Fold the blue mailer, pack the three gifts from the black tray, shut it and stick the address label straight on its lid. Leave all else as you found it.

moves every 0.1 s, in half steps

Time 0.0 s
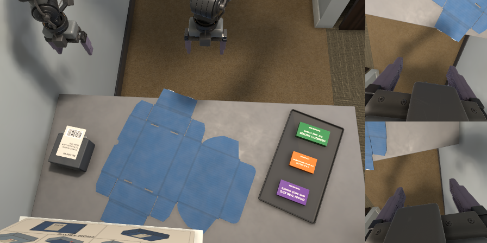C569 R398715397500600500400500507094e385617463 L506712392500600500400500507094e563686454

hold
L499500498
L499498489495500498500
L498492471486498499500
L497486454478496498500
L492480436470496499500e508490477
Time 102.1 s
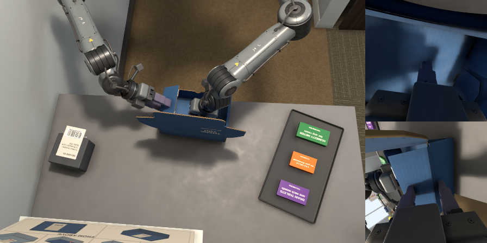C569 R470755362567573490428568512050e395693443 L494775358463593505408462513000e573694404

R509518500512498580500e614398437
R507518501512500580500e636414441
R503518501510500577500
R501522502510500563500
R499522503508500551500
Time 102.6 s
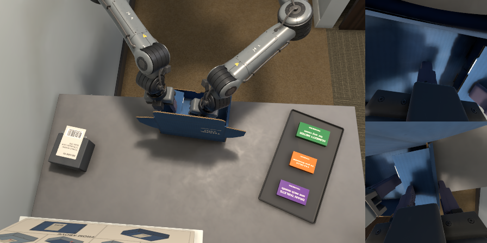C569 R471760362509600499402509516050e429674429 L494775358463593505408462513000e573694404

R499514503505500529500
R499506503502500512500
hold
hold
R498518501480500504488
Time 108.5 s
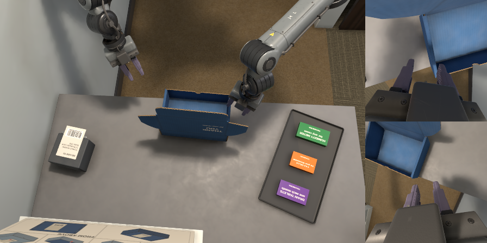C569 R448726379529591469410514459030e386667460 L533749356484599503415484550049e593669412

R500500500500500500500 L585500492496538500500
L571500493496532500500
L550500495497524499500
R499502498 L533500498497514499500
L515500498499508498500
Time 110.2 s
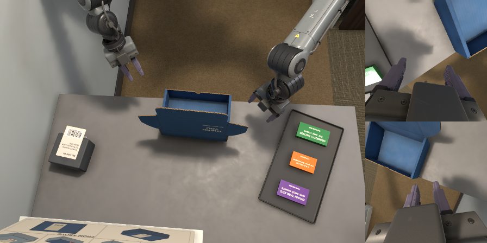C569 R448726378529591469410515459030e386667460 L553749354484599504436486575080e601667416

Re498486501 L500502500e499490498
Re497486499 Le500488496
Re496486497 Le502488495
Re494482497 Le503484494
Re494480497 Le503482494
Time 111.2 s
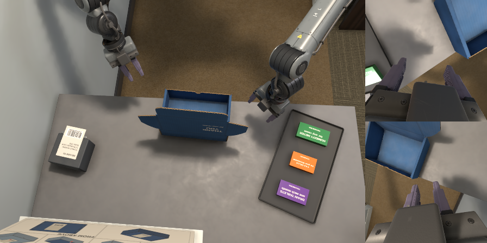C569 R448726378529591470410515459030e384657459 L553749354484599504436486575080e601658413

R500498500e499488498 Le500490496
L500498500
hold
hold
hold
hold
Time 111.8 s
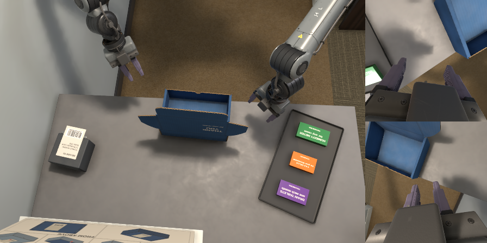C569 R448726378529591469410514459030e384656459 L553749354484599504436486575080e601657413

hold
hold
R501500497 L501500502 B500502498
R502500495500498500500 L503500501500498500500 B499503496
R503500494500496500500 L505500502 B499505494
R502500492500496500500 L506500506500496500500 B498506492
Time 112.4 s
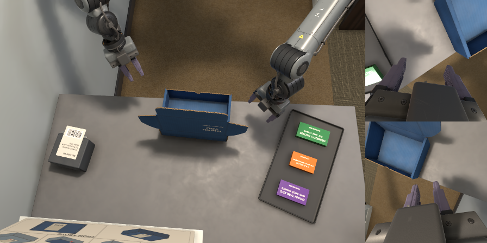C569 R448726378529591470410514458030e385656459 L553749354484599504436486575080e602657412

R503500489500496500500 L507500505500496500500 B498508489
R505500488500496500500 L509500504500496500500 B498509487
R506500485500494500500 L510500506500494500500 B498511485
R505500484500494500500 L509498509500492500500 B497512484
R506500483500494500500 L512498509500494500500 B497513483
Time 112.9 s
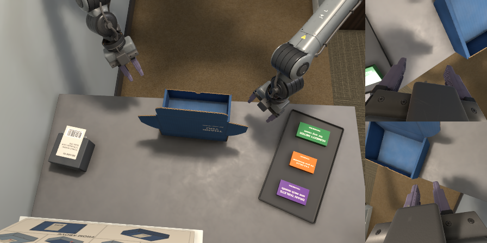C569 R448726378529591469410515459030e391656463 L553749354484599504436486575080e606657409

R506500483500492500500 L512500509500494500500 B497513482
R504500479500492500500 L511500508500492500500 B497514480
R504500479500492500500 L511500508500490500500 B497515479
R507500480500492500500 L513500511500492500500 B496516479
R509500479500492500500 L515500510500492500500 B496516479
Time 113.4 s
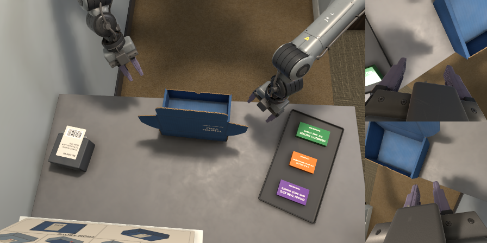C569 R448726378529591470410515459030e399656468 L553749354484599504436487576080e612658404

R506500478500492500500 L515500510500492500500 B496516479
R505500477500492500500 L512500509500492500500 B497516479
R506500478500492500500 L510498510500492500500 B497515479
R505500481500492500500 L512500509500492500500 B497515479
R504500482500492500500 L512500509500492500500 B497514480
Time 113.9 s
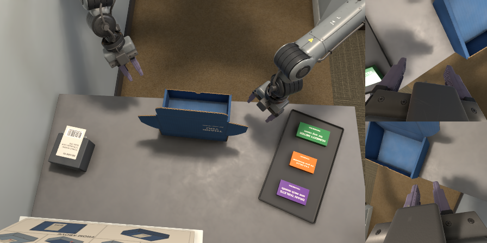C569 R448726378529591470410515459030e409655472 L553749354484599504436487576080e617658398

R505500481500492500500 L512500509500492500500 B497513482
R506500483500492500500 L508500507500494500500 B497512483
R503500485500494500500 L508500507500494500500 B497512484
R504500486500496500500 L508500507500494500500 B497511486
R505500488500496500500 L508500507 B498509488
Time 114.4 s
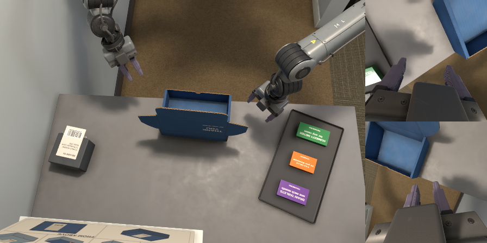C569 R448726378529591470410515459030e417655474 L553749354484599504436487576080e621659394

R502500492500496500500 L506500503500496500500 B498507490
R500498491 L504500503500496500500 B499506492
R502500495500498500500 B499504494
L501500502 B499502496
R499500498
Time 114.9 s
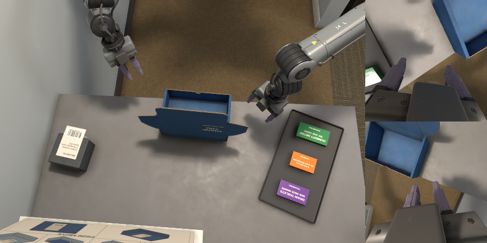C569 R447726379529591470410515459030e421655475 L552749354484599504436487576080e622659391

hold
hold
hold
hold
hold
L532508466496524500500
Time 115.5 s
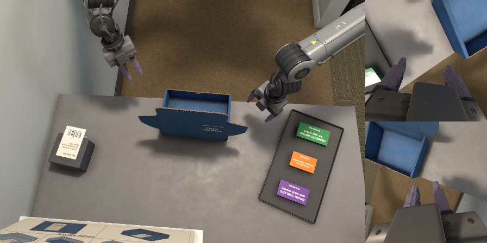C569 R447726378529591470410515459030e421655475 L552749354484599504436487576080e622659391

L566514434494548501500
L580516421494556501500
L578516422492556502500e497518495
L576516423491556500500e491524491
L576518423491556500500e475518489
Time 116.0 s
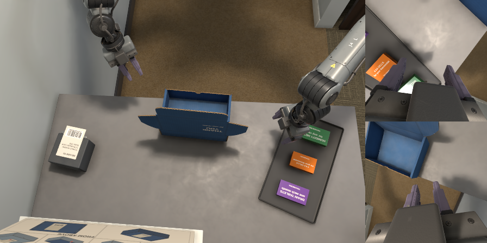C569 R447726378529591469410515459030e421655475 L572753334485599505481492598080e622663390

L575518422491556500500e462522485
L575516422491554500500e446530482
L568516433494548501500e436536480
L556514444494542501500e430538486
L539510458493532499500e446534489
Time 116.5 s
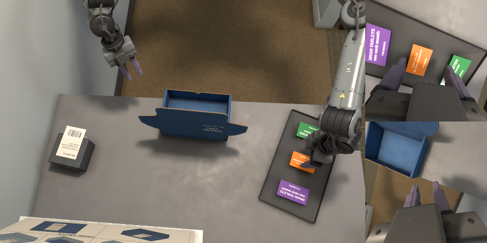C569 R447726378529591469410515459030e421655475 L591758315486599506528498596080e607671386

L526504472495520498500e461526496
L513502486497510499500e478516498
Le493506499
hold
hold
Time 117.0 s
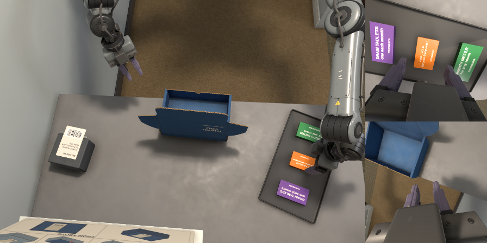C569 R447726378529591470410515459030e421655475 L594758312487599505537500593080e601675385

L501532497
L503562496502498499500
L502568499
L500556500500500500465
L502540499
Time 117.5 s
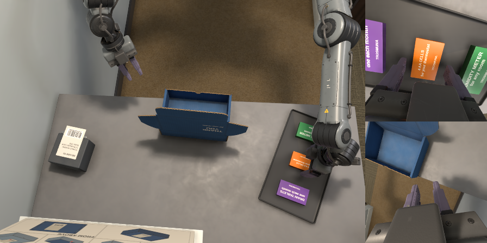C569 R447726379529591470410515459030e421655475 L595773311487599506537499593080e597685385

L501524497
L499512498
hold
hold
L502498499500500500460
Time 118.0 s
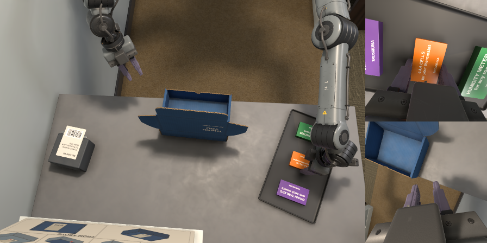C569 R447726378529591470410515459030e421655475 L594775311487599506537499593054e597688385

L500498500500500500490
L500496500500500500490
L500484500500500500490
L500468500
L499446498
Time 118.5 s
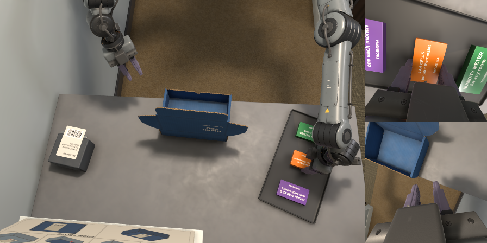C569 R447726379529591470410515459030e421655475 L594770311488599505537499593054e598685385

L502434499
L500454500
L501484502
L499500503
hold
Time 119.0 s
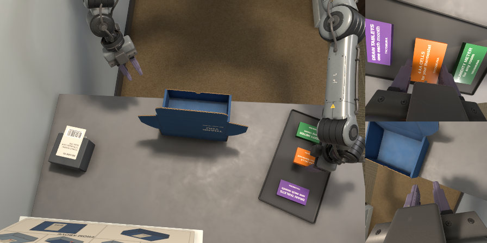C569 R447726379529591470410515459030e421655475 L595762311487599506536499593054e599679385

hold
hold
L482466508501484502500e519466501
L457436517501466502500
L430442527504448503500
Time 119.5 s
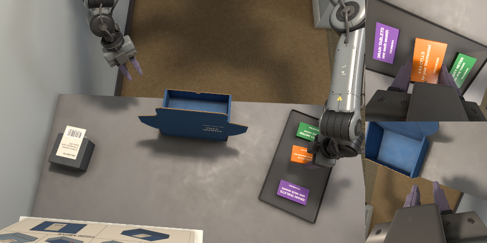C569 R447726378529591469410515459030e421655475 L588754313486599503519500598054e603672385

L411470538506434503500
L401482544506426503500
L403484544506426503500e537486509
L414488555506430506500e543490511
L428492572506436506500e551500513
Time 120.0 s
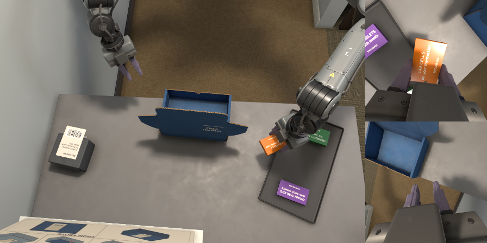C569 R447726378529591469410515459030e421655475 L563749327482598497454494589054e616668388

L451494589505448504500
L464498600504460503500
L462500597504464503500
L449502585505462502500
L425502558505464502500e466486489
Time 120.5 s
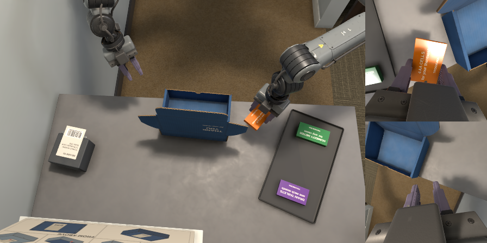C569 R447726379529591470410515459030e421655475 L550749351482598493424491564054e627671391

L404500528504466503500e431482479
L393500509504466503500e414488477
L392502503504466503500
L394502502503468501500
L395502501501468502500
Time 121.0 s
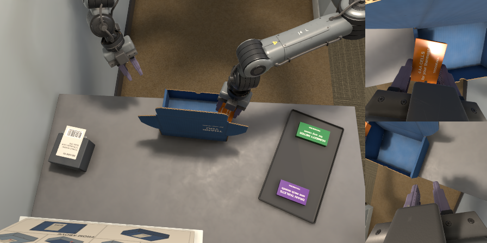C569 R447726378529591470410515459030e421655475 L521750354484598491408488537054e603668386

L394500499501470502500
L396506498501470502500
L406526500501472497500
L423552501499478489500e385520523
L454580500496486484500
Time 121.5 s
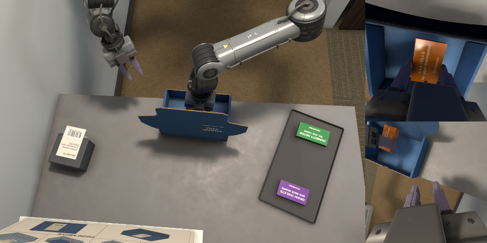C569 R447726378529591470410515459030e421655475 L498756353489599489401491514054e572673388

L484594500497496481500
L502578499498500488500
L503552498
L503530496
L502518499500500500512
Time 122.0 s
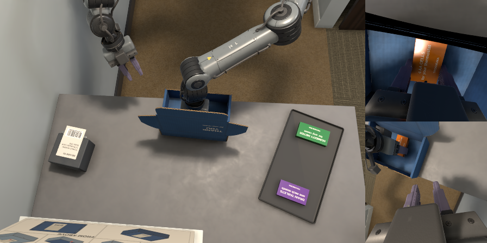C569 R447726378529591470410515459030e421655475 L496774353498599487401500512054e560682392

L500508500
L500504500
hold
hold
hold
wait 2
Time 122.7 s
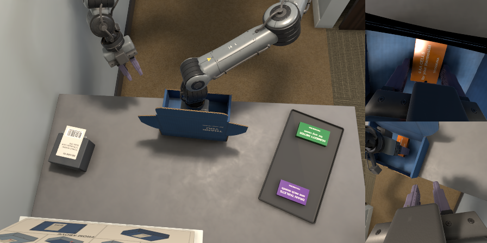C569 R447726378529591470410515459030e421655475 L496775353498599487401500512066e560683392

L500476500
L500448500
L503418498500500509500e540448482
L512404498503502517500
L539410497503512517500
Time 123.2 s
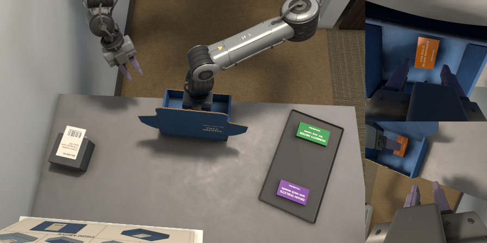C569 R447726378529591469410515459030e421654475 L498756353490599487401492514066e569674389

L566432500502522512500
L588460502499530507500
L601486501499538503500e615484493
L607500500499540498500
L609502499499540498500
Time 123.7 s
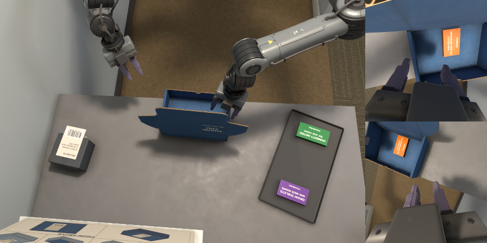C569 R447726379529591469410515459030e421655475 L524749353483598491411488545066e600668385

L607500500499540498500
L609500499496540497500
L608502497496542497500e591496525
L609504494498544497503e582496528
L605506487498546497500e570502527
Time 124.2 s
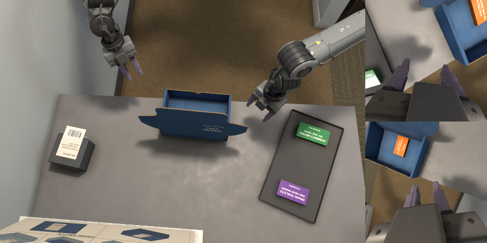C569 R447726378529591469410515459030e421655475 L554749352482598495436492576066e626668391

L603512480496550497507e561502528
L604514472496556497500
L604516470496558497504
L603516468496558497500
L602518469494558497504
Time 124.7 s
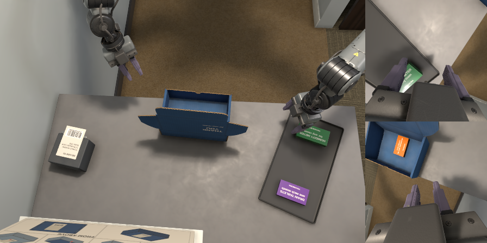C569 R447726378529591469410515459030e421655475 L582754344482598501483496599080e640669398

L602518469494560497500
L603516471495558496500e511496508
L590514473496552497500e501492502
L573512475496544497503
L554510482496532497500
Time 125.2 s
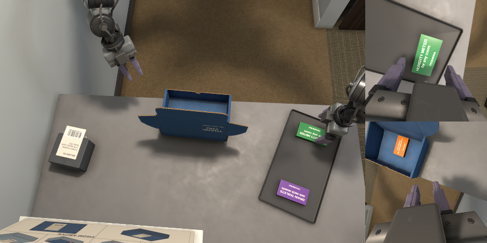C569 R447726378529591469410515459030e421655475 L606758337486599505531499595083e642669399

L537506489497520499500
L519504494499510498500
hold
hold
hold
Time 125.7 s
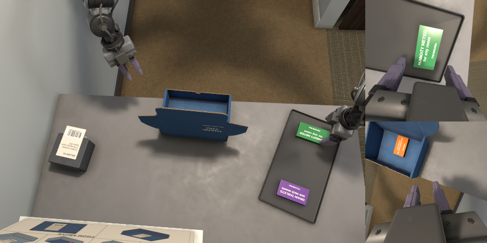C569 R447726378529591470410515459030e421655475 L610758336487599506537500593083e642669399

L498530501
L498562501
L499568503
L500554500498500501465
L502536499
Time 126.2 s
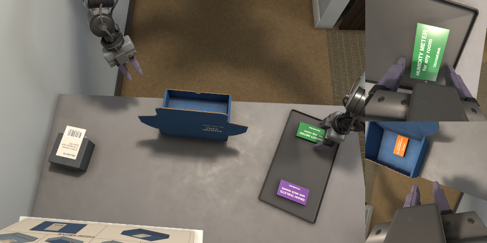C569 R447726379529591470410515459030e421655475 L609772336487599505537500593083e640674398

L502524499
L500512500
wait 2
L500500500500500500490
L500500500500500500490
L500498500
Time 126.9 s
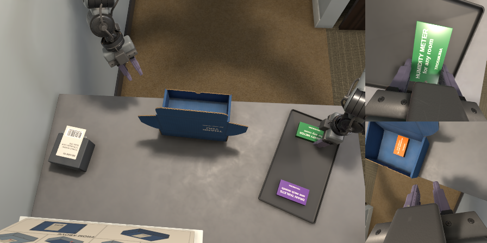C569 R447726378529591470410515459030e421655475 L610774336487599505537500593057e640675397

L500486500
L500468500
L500446500
L500434500
L500454500
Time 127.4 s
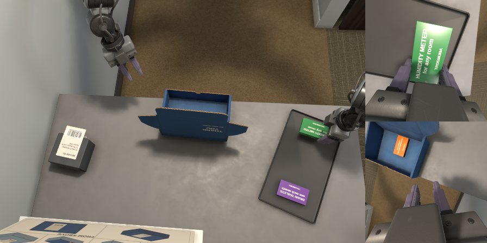C569 R447726378529591469410515459030e421655475 L610762336487599504537501593057e642672399

L500484500
hold
hold
L481466506500490500500
L456436515503478501500
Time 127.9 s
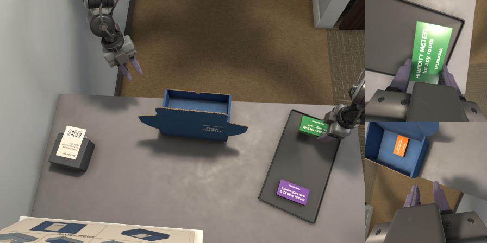C569 R447726379529591470410515459030e421655475 L606757337487599504532500595057e643670400

L430448527504464503500
L410476536504452503500
L401490541505448502500e496496497
L399492540505448504500e486494492
L400492537505448504500
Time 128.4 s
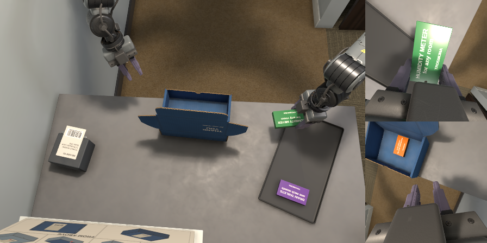C569 R447726378529591470410515459030e421655475 L582751347483599501487497599057e643668400

L400492539505448504500
L400492539505448504500
L400494537504450503500
L399494533504452503500e446494473
L397496529505454504500e439494472
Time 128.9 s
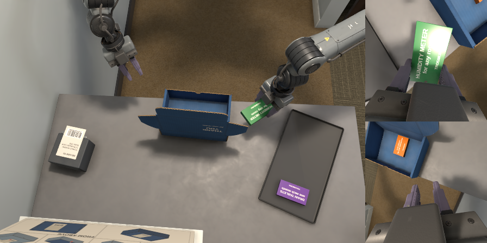C569 R447726379529591470410515459030e421655475 L554749357482598496443493582057e632668394

L395496521504458503500e429492471
L395498517504462503500
L394500515504464503500
L394502515504466503500
L394502515501466502500
